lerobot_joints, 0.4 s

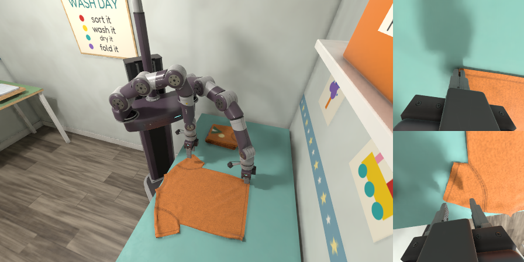R joints -55 56 6 112 -6 6 19, 263 97 847, 1 -1 -100, 68 -74 1, 53. L joints 9 76 8 64 -13 25 44, 572 291 798, 12 11 -99, 67 -74 -1, 3. Torso joints 784. Base. Camera 977 -263 1662, -68 38 -63, 49 87 0
{"right_j1.pos": -55.1, "right_j2.pos": 56.5, "right_j3.pos": 6.3, "right_j4.pos": 111.8, "right_j5.pos": -6.2, "right_j6.pos": 5.6, "right_j7.pos": 18.6, "right_grip.pos": 56, "left_j1.pos": 8.8, "left_j2.pos": 75.8, "left_j3.pos": 7.8, "left_j4.pos": 63.9, "left_j5.pos": -12.8, "left_j6.pos": 25.3, "left_j7.pos": 44.4, "left_grip.pos": 3, "t1.pos": 784.2, "forward.pos": 0.0, "left.pos": 0.0, "turn_left.pos": 0.0}

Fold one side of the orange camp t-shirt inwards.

{"right_j1.pos": -59.3, "right_j2.pos": 59.2, "right_j3.pos": 6.0, "right_j4.pos": 108.7, "right_j5.pos": -2.9, "right_j6.pos": 6.1, "right_j7.pos": 19.5, "right_grip.pos": 56, "left_j1.pos": 8.8, "left_j2.pos": 75.8, "left_j3.pos": 7.8, "left_j4.pos": 63.8, "left_j5.pos": -12.9, "left_j6.pos": 25.4, "left_j7.pos": 44.5, "left_grip.pos": 6, "t1.pos": 784.2, "forward.pos": -0.1, "left.pos": 0.0, "turn_left.pos": 0.0}
